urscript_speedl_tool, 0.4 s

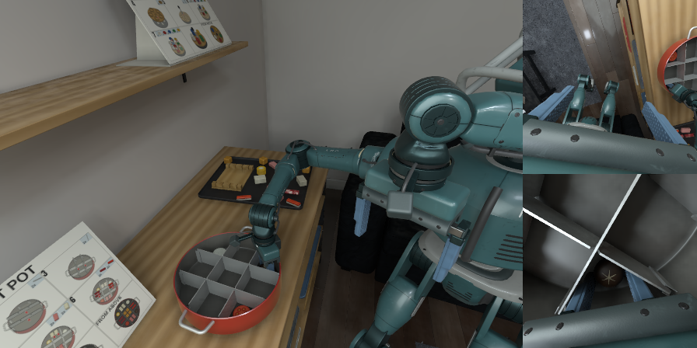R -25 706 605, 0 100 0, -37 0 93, 48. L 181 323 306, 0 100 0, -66 0 76, 110. Base. Camera 725, -3 52 85, 100 6 0

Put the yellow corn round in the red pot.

speedl(in_tool([0.000, 0.000, -0.113, 0.00, 0.00, 0.00]), a=5) # right
rq_move(144) # right
speedl(in_tool([0.000, 0.000, 0.000, 0.00, 0.00, 0.00]), a=5) # left
rq_move(0) # left
set_base([0.000, 0.000, 0.000])
